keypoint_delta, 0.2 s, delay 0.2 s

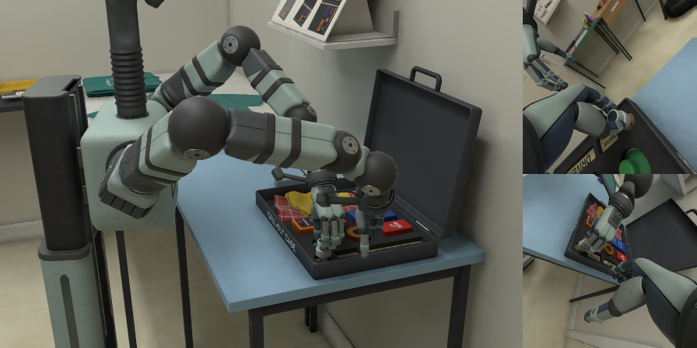R 179 548 1030, 0 100 1, 20 -1 98, 75, tips 13 -5 104, 17 83 105, 3 83 106, -11 84 102. L 111 615 1161, -5 100 -2, -30 0 95, 20, tips 13 -22 104, 17 -54 105, 3 -56 105, -10 -49 102. Base. Camera 1484, -1 37 93, 100 2 0

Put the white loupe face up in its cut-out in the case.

R500500500501500500501500500t500500500i500500500m500500500r500500500 L499506501502499485493500513t500490498i501504498m500505498r500499500 B500500500
